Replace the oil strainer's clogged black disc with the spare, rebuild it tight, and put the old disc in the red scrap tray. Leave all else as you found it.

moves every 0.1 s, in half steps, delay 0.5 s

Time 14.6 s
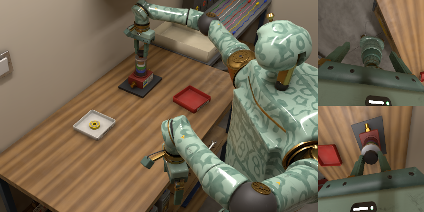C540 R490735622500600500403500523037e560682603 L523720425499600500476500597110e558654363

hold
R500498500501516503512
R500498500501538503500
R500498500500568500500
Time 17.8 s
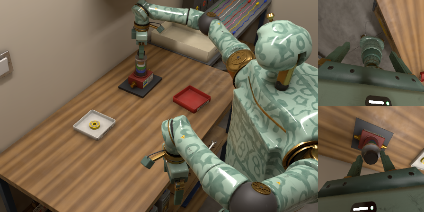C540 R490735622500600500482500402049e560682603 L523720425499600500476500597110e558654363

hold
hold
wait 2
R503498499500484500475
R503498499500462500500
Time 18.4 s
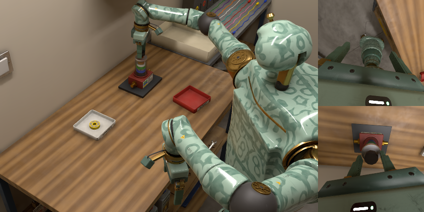C540 R490735622500600501478501402049e560682603 L523720425499600500476500597110e558654363

R502498501500434500500
R500498500502408501500
R500498500501398503500
R501498498502396501500
R501498498502396501500
R501498498502396501500
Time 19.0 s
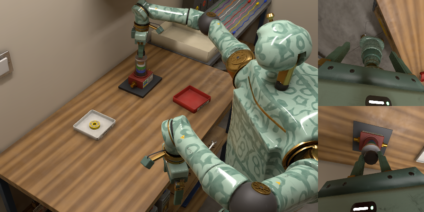C540 R490735622500600500516500401037e560682603 L523720425499600500476500597110e558654363

R501498498502396501500
R501498498502396501500
R501498498501396503500
R503498499501396503500
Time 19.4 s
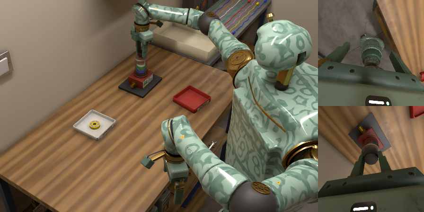C540 R490735622500600500575500434037e560682603 L522720425499600500476500597110e558654363

R503498499501396503500
R504498498501396503500
R504498498499396502500
R504498498500396500500
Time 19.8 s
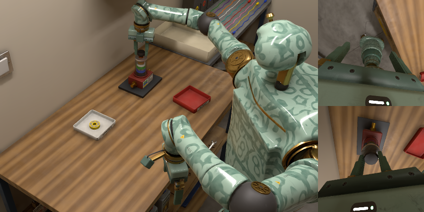C540 R490734623501600500600499507037e559682603 L522720425499600500476500597110e558654363

R504498498500396500500
R504498498500396500500
R506498499500396500500
R504500501500396500500
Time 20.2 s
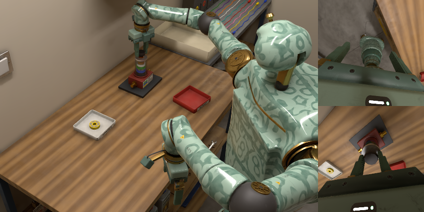C540 R490734622500600501557499582037e560681603 L522720425499600500476500597110e558654363

R504500501502396501500
R504500501502396501500
R504500501502396501500
R504500501502396501500
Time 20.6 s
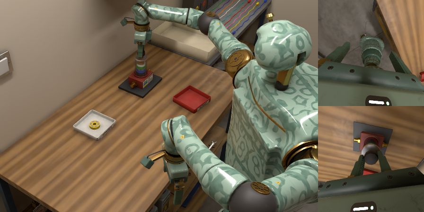C540 R490734622500600500491500600037e560681603 L522720425499600500476500597110e558654363

R504500501502396501500
R504498501502396501500
R503498502502396501500
R503498502502404501500
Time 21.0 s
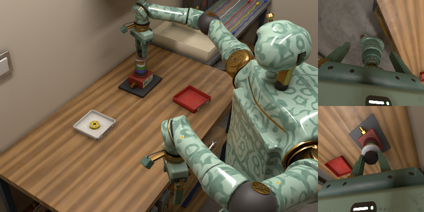C540 R490734622500600500417500555037e560681603 L522720425499600500476500597110e558654363

R503498502502440501500
hold
hold
hold
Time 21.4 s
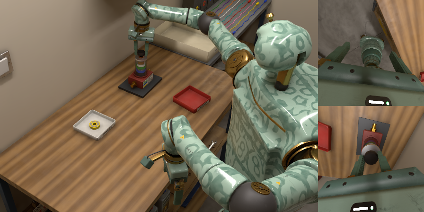C540 R490734622500600500401500489037e560681603 L522720425499600500476500597110e558654363

R503498499500500500500
hold
hold
hold
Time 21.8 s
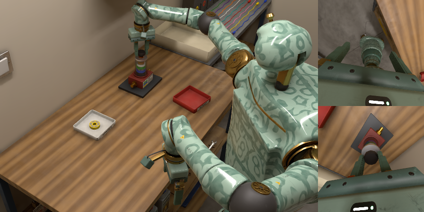C540 R490734622500600500407501463036e560681603 L522720425499600500476500597110e558654363

R502498501499518502512
R502498501499538502500
R502500501500568500500
R500500500500592500500
R500500500500602500500
R501498498500604500500
R501498498500604500500
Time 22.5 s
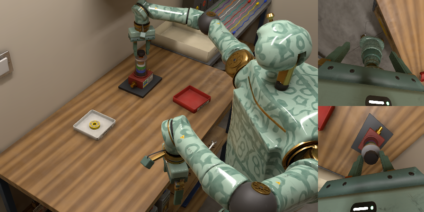C540 R490734622500600500403500476048e560681603 L523720425499600500476500597110e558654363

R500498500498602499500
R500498500498602499500
R500500500500604500500
R502500501500604500500
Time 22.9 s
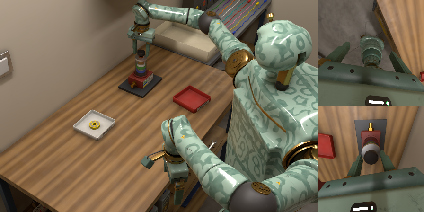C540 R490734622500600501412500548048e560681603 L523720425499600500476500597110e558654363

R503498499500604500500
R501498498500604500500
R500500500500604500500
R500500500498604499500
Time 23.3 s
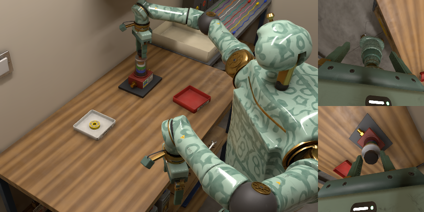C540 R490734622500600500472500596048e560681603 L523720425499600500476500597110e558654363

R500498500498602499500
R500498500500602500500
R503500499500604500500
R503500499500604500500
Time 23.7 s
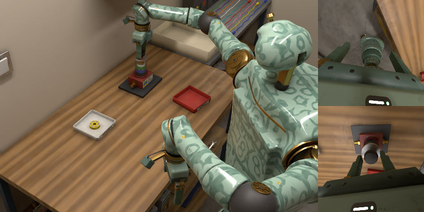C540 R490734622500600501549499587048e560681603 L523720425499600500476500597110e558654363

R500498500500604500500
R500498500498604499500
R501500498498604499500
R501500498500604500500
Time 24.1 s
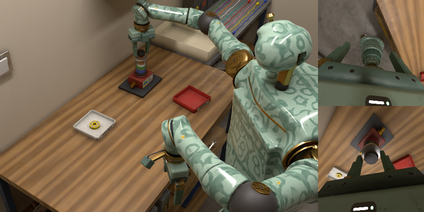C540 R490734622500600501598500517048e560681603 L523720425499600500476500597110e558654363

R502498501500604500500
R502498501498602499500
R500500500498602499500
R501500498500604500500
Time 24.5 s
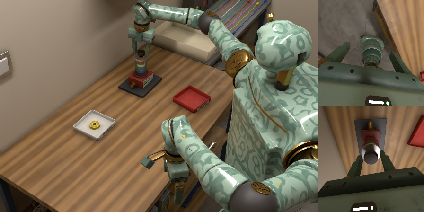C540 R490734622500600500587500450048e560681603 L523720425499600500476500597110e558654363

R501498498500596500500
R503498499500560500500
hold
hold
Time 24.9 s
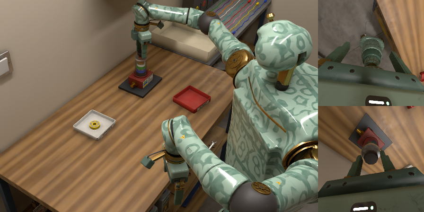C540 R490734622500600500526500403048e560681603 L523720425499600500476500597110e558654363

R500498500499500502500
hold
R500500500500500500500
hold
